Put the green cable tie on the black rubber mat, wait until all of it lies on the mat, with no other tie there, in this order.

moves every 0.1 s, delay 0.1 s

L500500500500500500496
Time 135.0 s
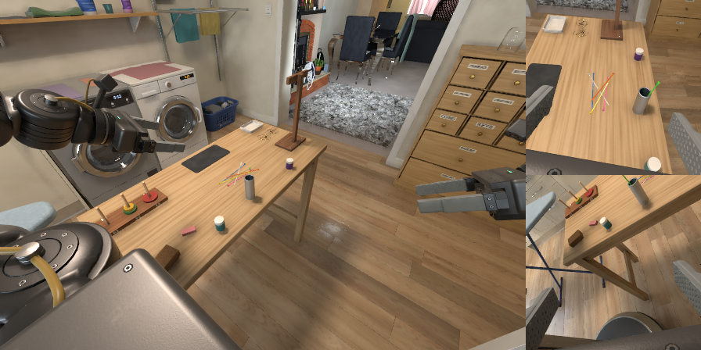C540 R570571318421552533557540572110e638552234 L443567367556550565571511430110e357548284

L508503501499502501500
L521509503498505503475
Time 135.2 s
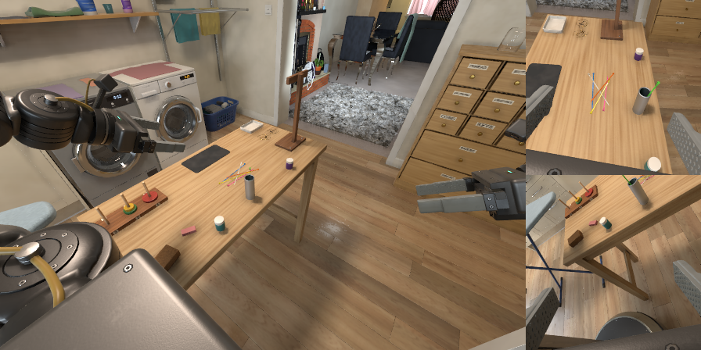C540 R570571318421552533557540572110e638552234 L443568367556551565571511430109e357548284

L536516506496508506500
L547523509495511508465
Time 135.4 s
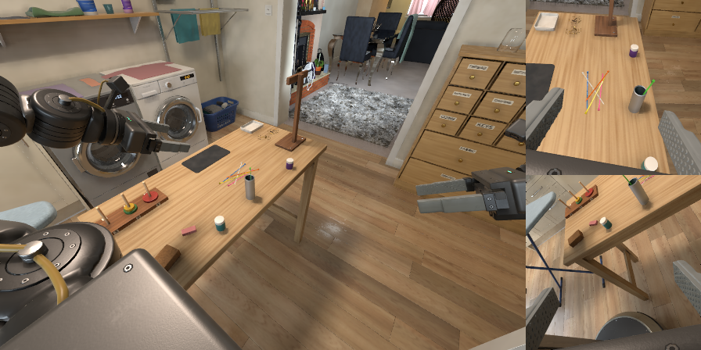C540 R570571318421552533557540572110e639552234 L448570368558553562567512427086e358547289

L553528510495512509500
L554531511496512509479
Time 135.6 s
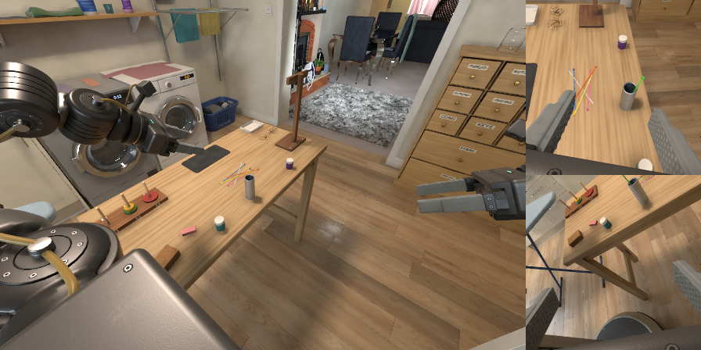C540 R570571318421552533557540572110e638552234 L459575370559559554560513421064e361545302

L550533511496511508500
L547536512497510507500
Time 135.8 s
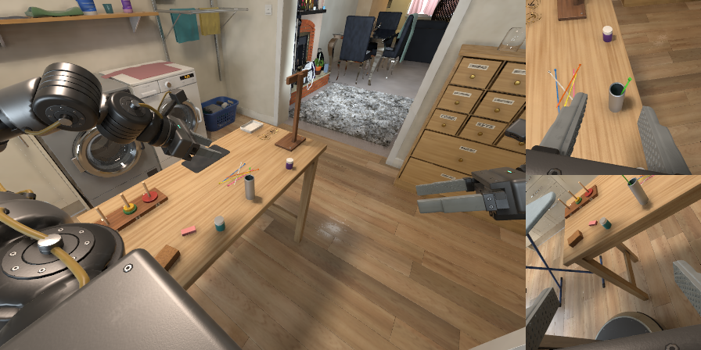C540 R570571318421552533557540572110e638552234 L470582372560565547552514416050e368546319

L537535511498508505500
L525531510499505504500
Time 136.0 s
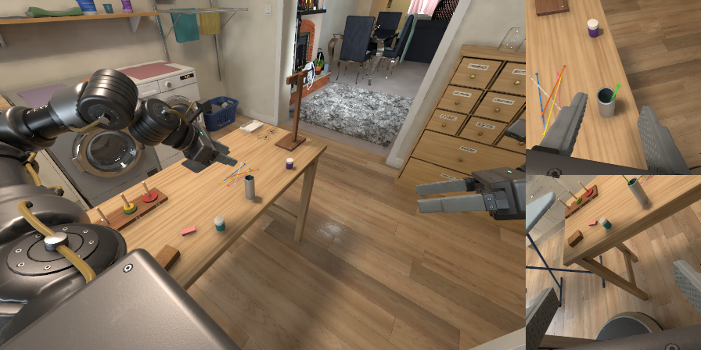C540 R570571318421552533557540572110e638552234 L480590375560568542545514412050e377551332

L513520506
L504508502
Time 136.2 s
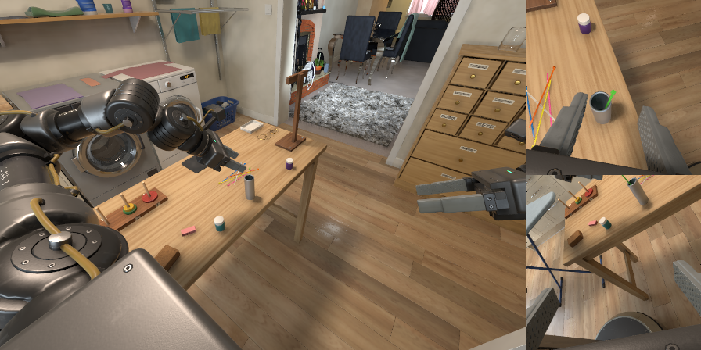C540 R570571318421552533557540572110e638552234 L484596377559570539542514410050e382555339

hold
L499499500500500500500
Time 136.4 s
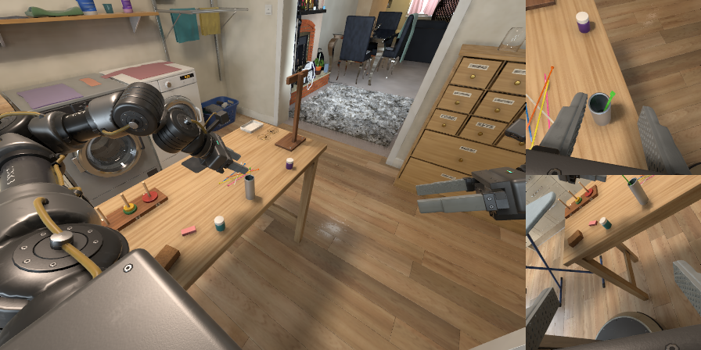C540 R570571318421552533557540572110e638552234 L485597377559570539542515411050e384556340

hold
L500500500500500500486
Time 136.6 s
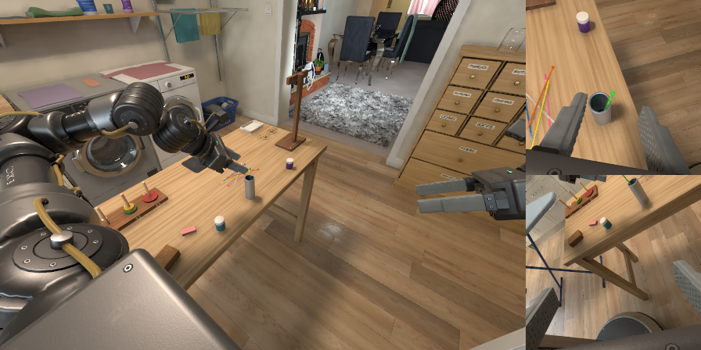C540 R570571318421552533557540572110e638552234 L484597377559570539542515410050e384556340

L503507502
L506517505500500500468
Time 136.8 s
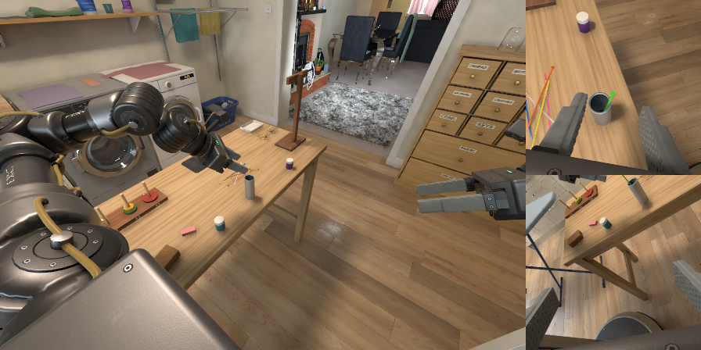C540 R570571318421552533557540572110e638552234 L484597377559570539542515410044e384556340

L509524508
L509527509500500500493
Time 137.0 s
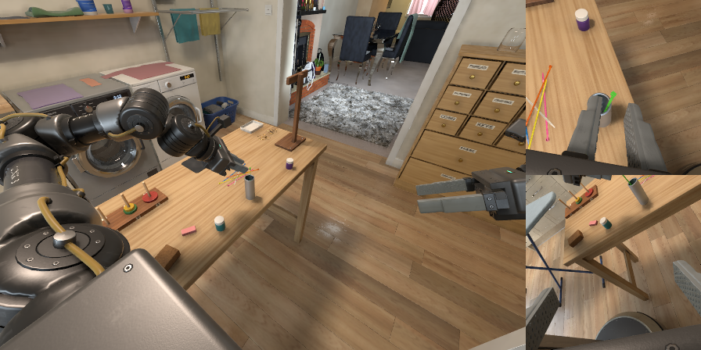C540 R570571318421552533557540572110e638552234 L486601379559570539542515410018e385557341

L508523507
L505516505
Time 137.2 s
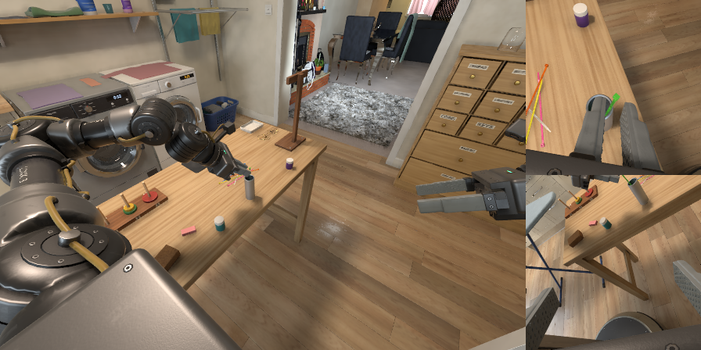C540 R570571318421552533557540572110e638552234 L488607380559571539542514410016e386559342

L503508502
hold
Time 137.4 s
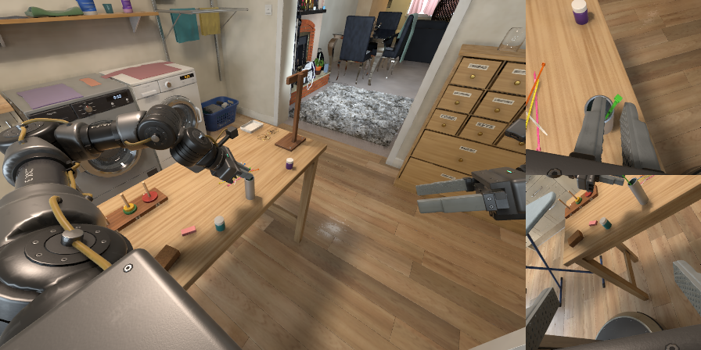C540 R570571318421552533557540572110e638552234 L489610382559571539542515410016e387561343

L500500500
L500500500500500500484
hold
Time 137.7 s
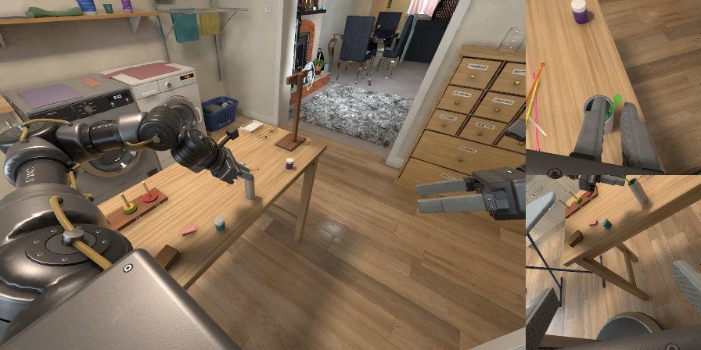C540 R570571318421552533557540572110e638552234 L489610382559570539542515410016e387561343

hold
hold
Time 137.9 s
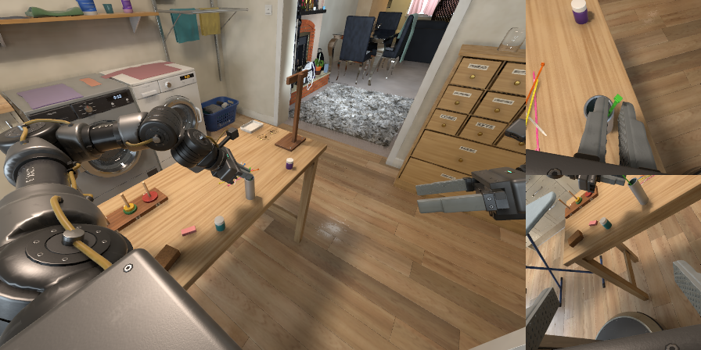C540 R570571318421552533557540572110e638552234 L489610382559570539542515410004e387561343

hold
hold
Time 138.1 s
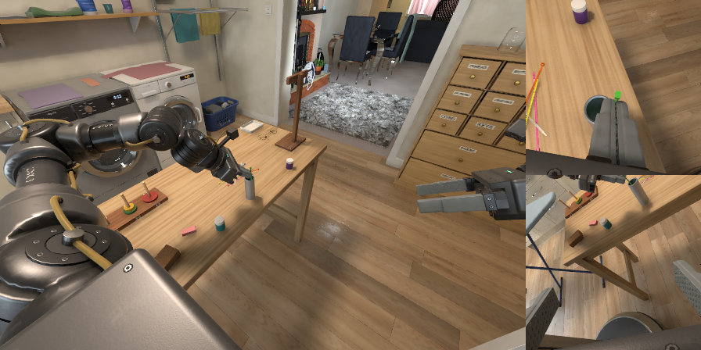C540 R570571318421552533557540572110e638552234 L489610382559570539542515410000e387561343

L500486500
L500471500
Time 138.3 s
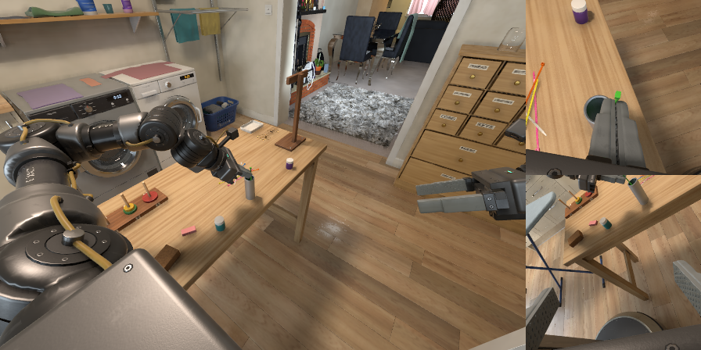C540 R570571318421552533557540572110e638552234 L489610382559570539542515410000e387561343

L500455500
L500447500499499499500
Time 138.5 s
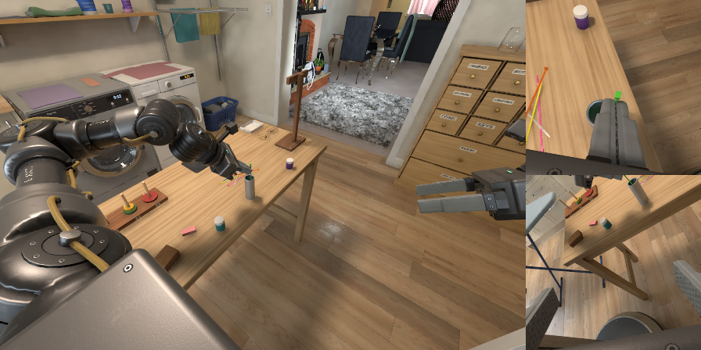C540 R570571318421552533557540572110e638552234 L489605382559570539542515410000e388560343

L495450505494492496500
L489461511487483492500
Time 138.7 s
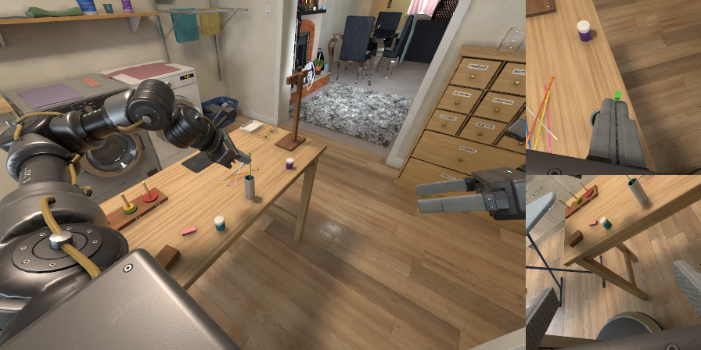C540 R570571318421552533557540572110e638552234 L489594382560570539543514411000e389559345

L484477516481475488500
L480492519478470485500
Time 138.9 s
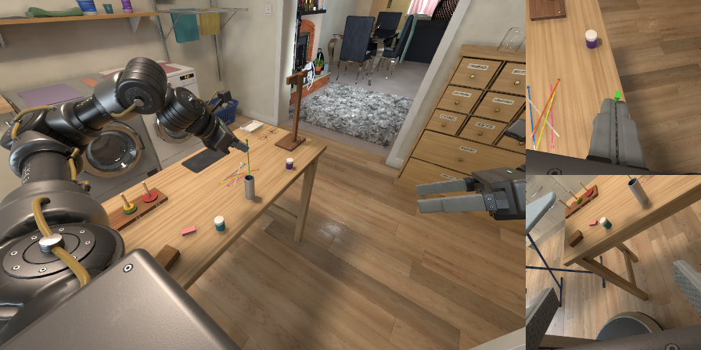C540 R570571318421552533556540572110e638552234 L487585384559570540553504415000e390557346

L477502522477468484500
L475506524478468483500
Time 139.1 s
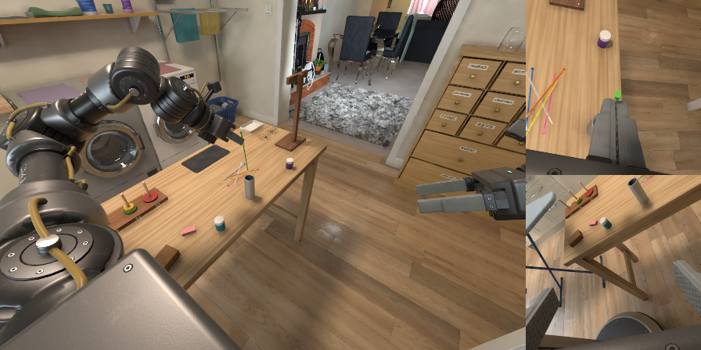C540 R570571318421552533557540572110e638552234 L483583388558571541569485429000e389556345

L473509525478468483500
L470512527478467483500
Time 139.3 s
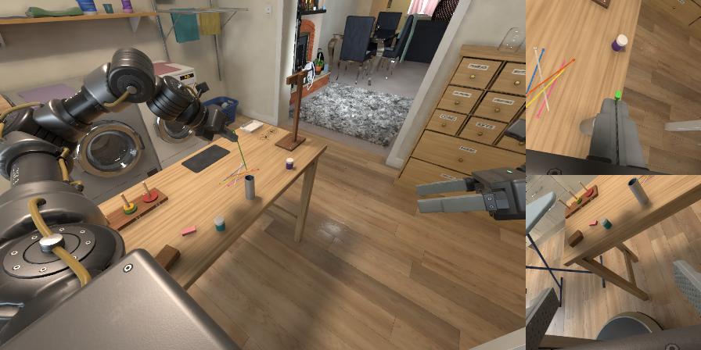C540 R570571318421552533557540572110e638552234 L478584393556571543580466451000e386556342

L469515529478467482500
L469517530479468482500
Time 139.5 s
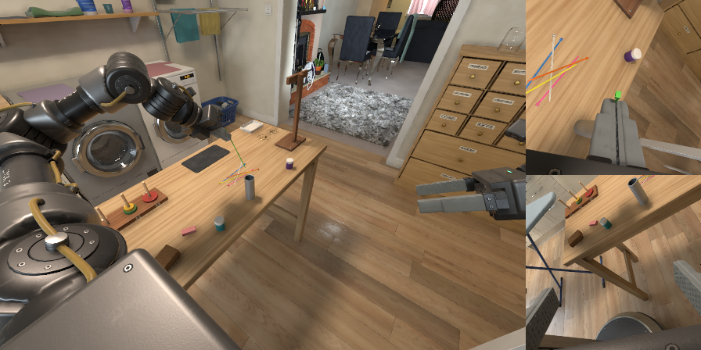C540 R570571318421552533557540572110e638552234 L472587399555571544583449478000e383555339

L467520530479467481500
L467522530479467481500
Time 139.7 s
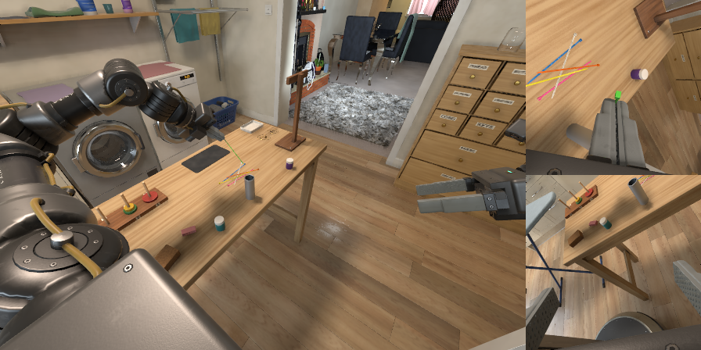C540 R570571318421552533557540572110e638552234 L465590405554571546578437506000e381554337

L468523529480468481500
L469524529480468481500
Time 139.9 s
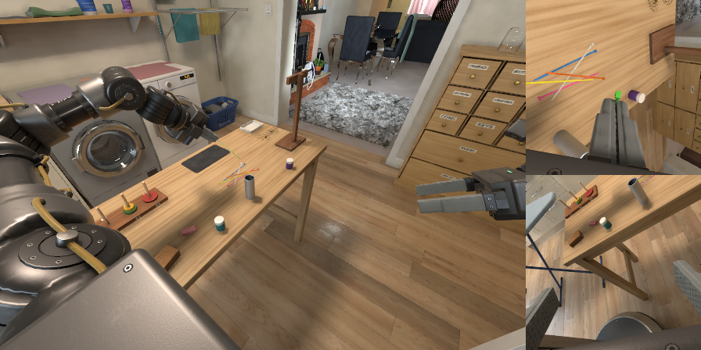C540 R570571318421552533557540572110e638552234 L459595411552571547564431533000e379553335

L471525527480467481500
L473526526480467481500
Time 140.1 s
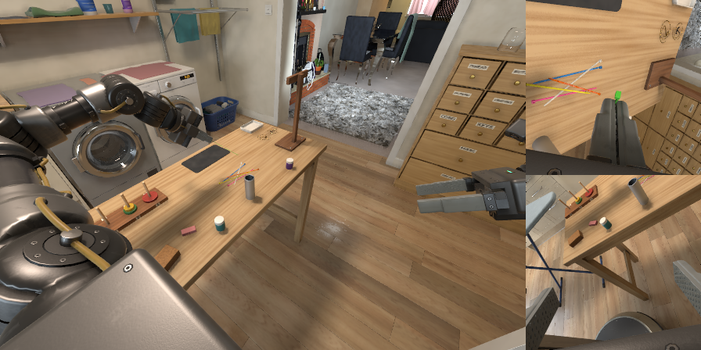C540 R570571318421552533557540572110e638552234 L452600417551571549543430557000e379553335

L475526524481468480500
L476525523481468479500
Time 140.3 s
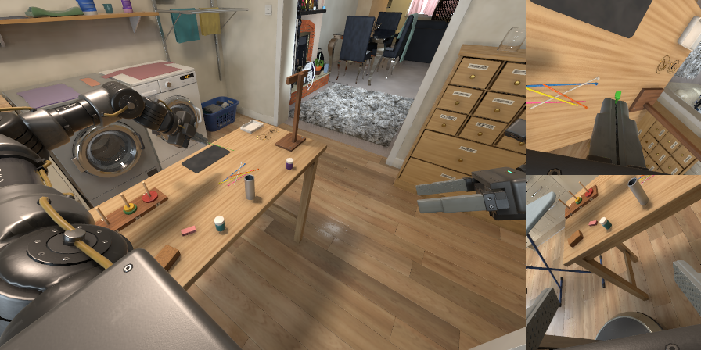C540 R570571318421552533557540572110e638552234 L446605423549571550518435574000e379554335

L478525520481467480500
L480524518481467480500
